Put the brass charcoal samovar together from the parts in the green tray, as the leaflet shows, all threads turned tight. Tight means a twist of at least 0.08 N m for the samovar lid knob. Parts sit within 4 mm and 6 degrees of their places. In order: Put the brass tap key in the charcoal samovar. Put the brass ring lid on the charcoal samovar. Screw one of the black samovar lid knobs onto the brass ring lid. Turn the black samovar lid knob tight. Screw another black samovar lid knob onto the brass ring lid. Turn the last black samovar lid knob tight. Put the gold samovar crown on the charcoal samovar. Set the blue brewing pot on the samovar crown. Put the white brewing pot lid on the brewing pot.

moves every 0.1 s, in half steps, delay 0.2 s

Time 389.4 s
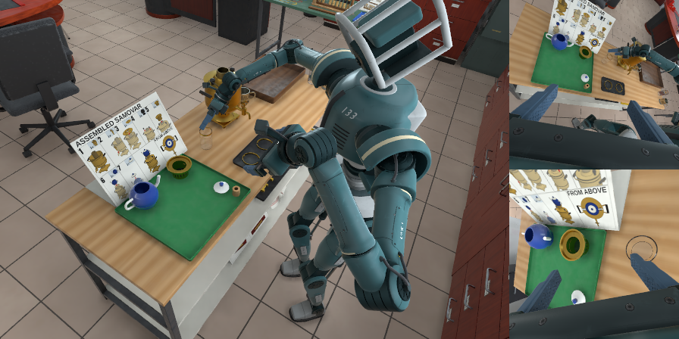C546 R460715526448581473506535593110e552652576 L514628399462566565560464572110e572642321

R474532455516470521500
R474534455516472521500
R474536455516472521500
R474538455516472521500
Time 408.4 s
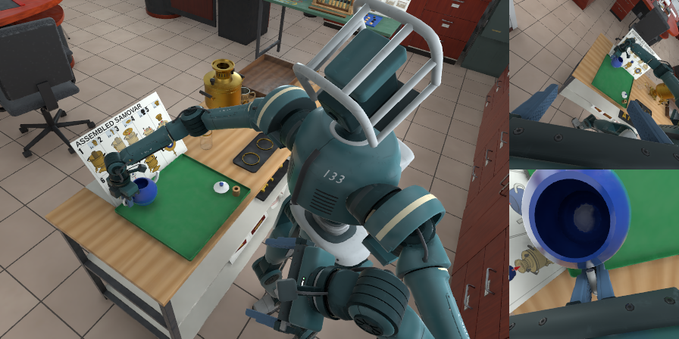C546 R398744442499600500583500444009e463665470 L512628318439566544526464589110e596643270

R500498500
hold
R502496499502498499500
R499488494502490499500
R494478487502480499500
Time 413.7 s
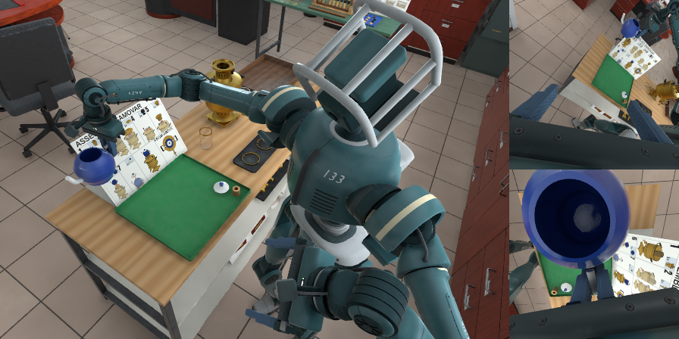C546 R403672435500600500406500535009e460636479 L512628318439566544526464589110e596643270

hold
hold
hold
R504482502498484501500
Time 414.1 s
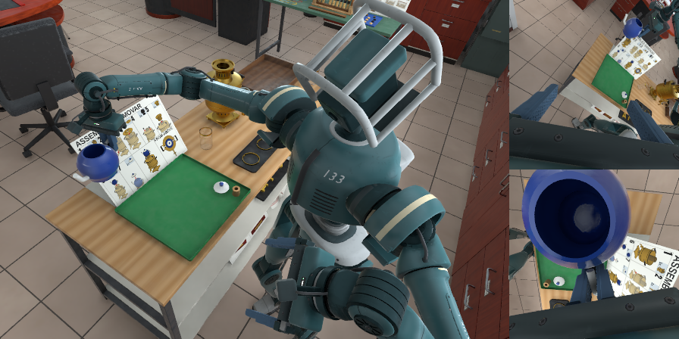C546 R404669436500600500403500525009e461635479 L512628318439566544526464589110e596643270

R509466506498470501500
R510462508497470499500
R507472507499478498500
R505486504500488500500
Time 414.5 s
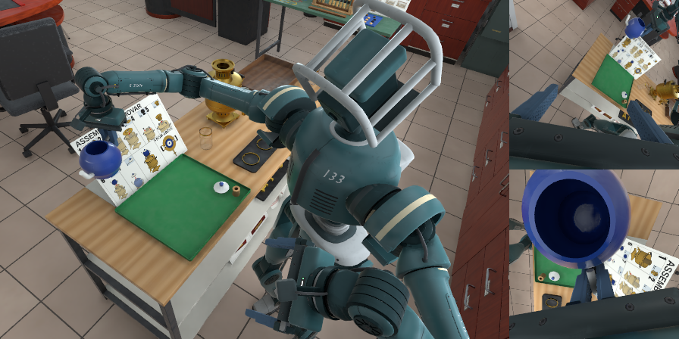C546 R405665437500600500401500511009e461635480 L512628318439566544526464589110e596643270

hold
R500496500
hold
B499499499
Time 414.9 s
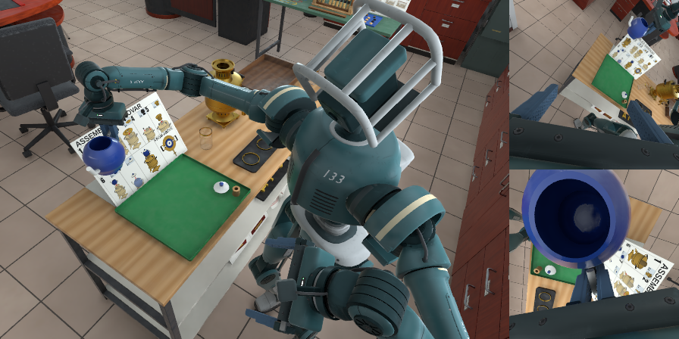C546 R405662437500600500400500503009e461633480 L512628318439566544526464589110e596643270

B494496493
B484489481
R502498503497500499500 B473482467
R503498508 B464476456
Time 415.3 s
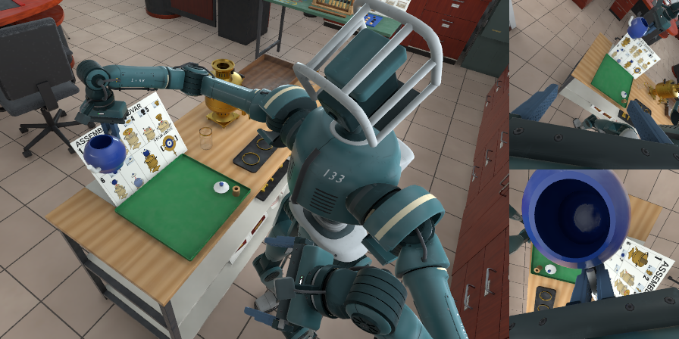C546 R407662443500600501400500506009e464633486 L511629321440566546528463589110e594643272

B457472448
B454470444
B454470444
B458472449
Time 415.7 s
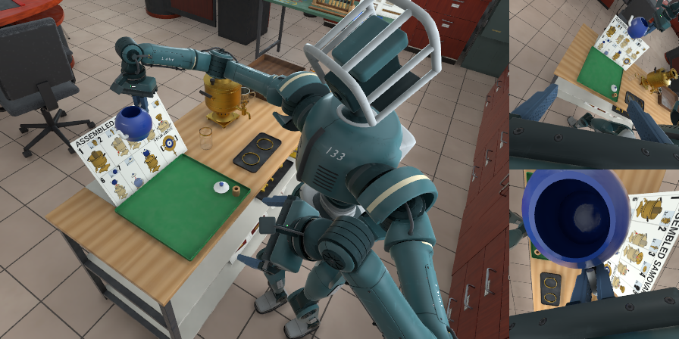C546 R422662480500600500402500518009e480633509 L509628346447566553539464585110e587643284

B464476456
B473482467
B483489479
B493495491
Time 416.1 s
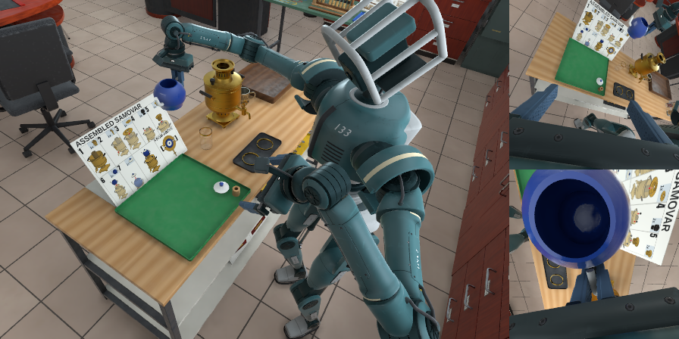C546 R446662523500600499406500533009e512633546 L512628377455566560552464578110e577643305

B497496494
B494491489
B488483479
B482476471
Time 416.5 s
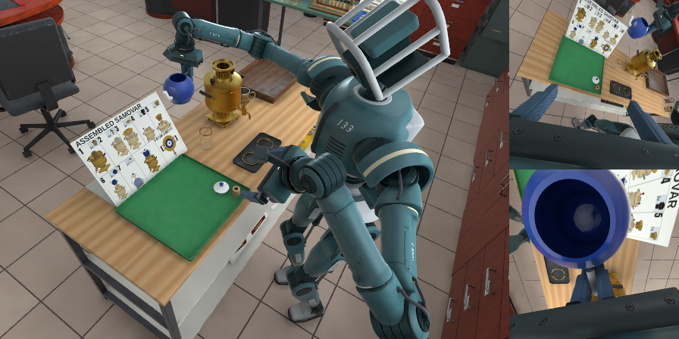C546 R449662527500600500406500535009e515633550 L511629380457566562554464576110e576643307

B478471465
B475468460
B473467458
B473466457
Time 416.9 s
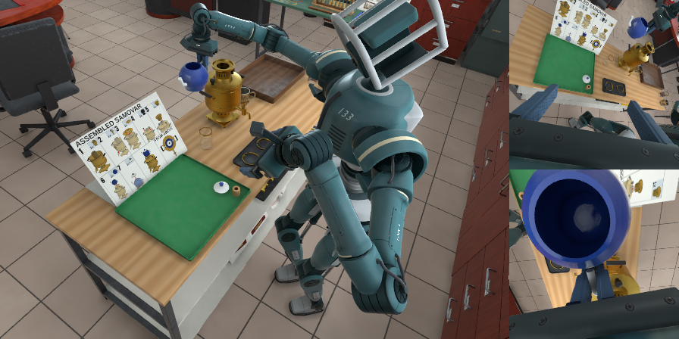C546 R466662557500600500411500545009e535633572 L512628403464566566561464570110e568643324

B474467458
B475469461
B478472466
B482477471
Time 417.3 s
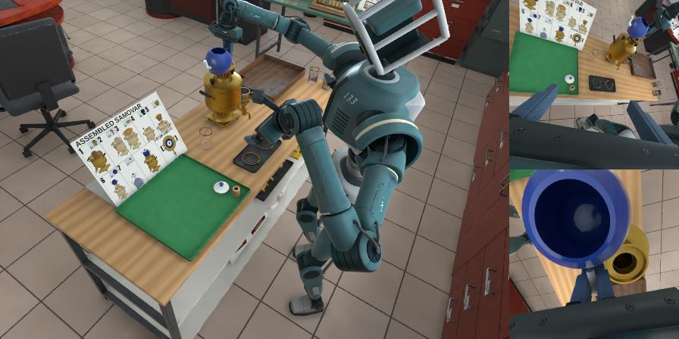C546 R487662585500600500416500555009e553633589 L516628427471566569569464563110e563643340

B487483478
B492489486
hold
hold
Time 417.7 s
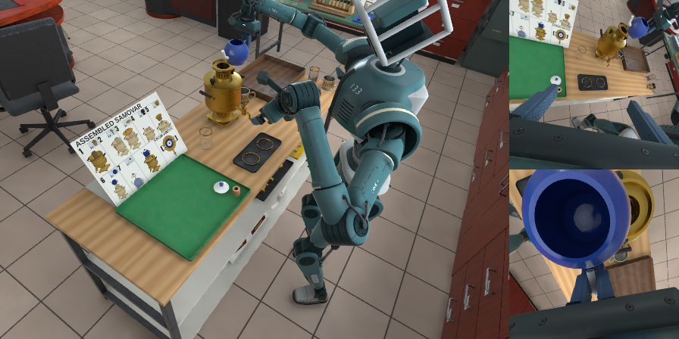C546 R504662603500600500421500561009e573633604 L520628444476566571573464557110e560643355

hold
R483506511 B500499499
R465516524498502501500
R454522531497504499500
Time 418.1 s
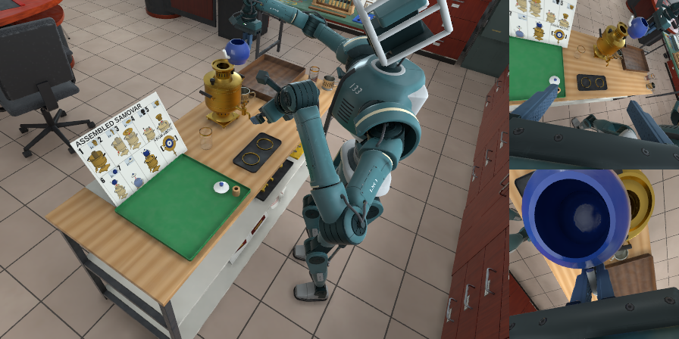C546 R504662604500600500421500561009e574633605 L520628444477566572574464557110e560643356

R446522531
R448522530502502499500
R453520530
R468518520
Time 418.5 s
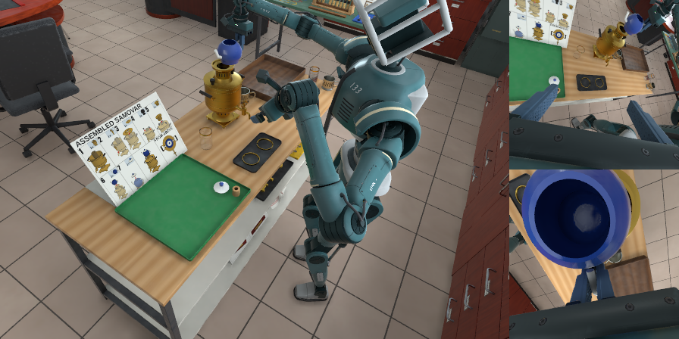C546 R493668612502600499423502563009e563633599 L520628445477566572574464557110e560643356

R483516511
R495518503
R498518501498502501500
R500516500
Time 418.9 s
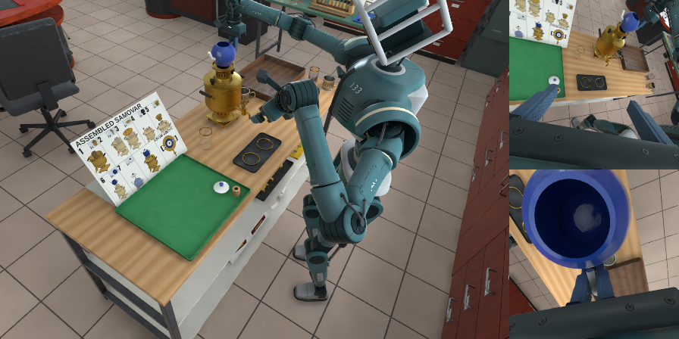C546 R489672615502600500423501563009e558633595 L520628445477566572574464557110e560643357

R500514500498500501500
R500508500
hold
hold
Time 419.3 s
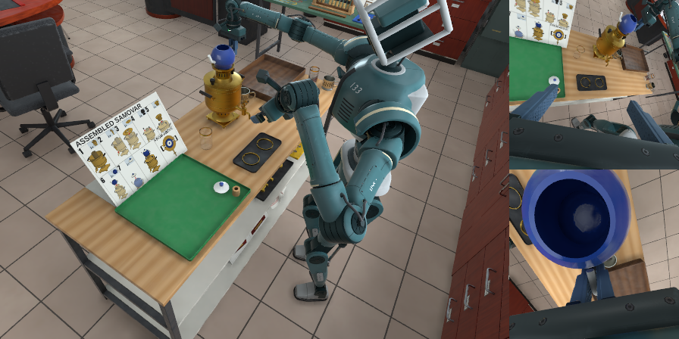C546 R489676615502600499423502564009e558634595 L520628445477566572574464557110e560643357

hold
hold
R500498496
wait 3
R500498500500500500519
